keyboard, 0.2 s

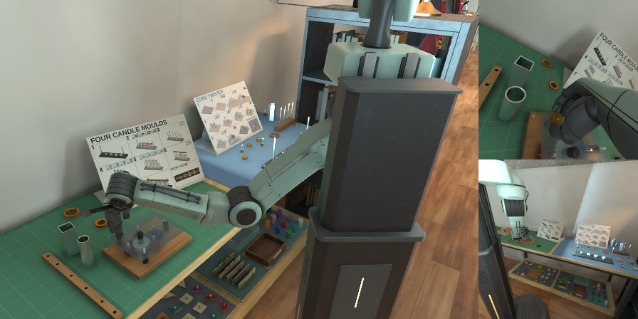R -366 744 877, 0 100 0, -46 0 89, 25, tips 19 34 148, 31 78 149, 7 79 149, -13 52 67. Base. Camera 821, 1 47 88, 100 -3 0

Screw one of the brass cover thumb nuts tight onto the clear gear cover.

> q17 thumb 0 -1 0 ring 0 -1 6
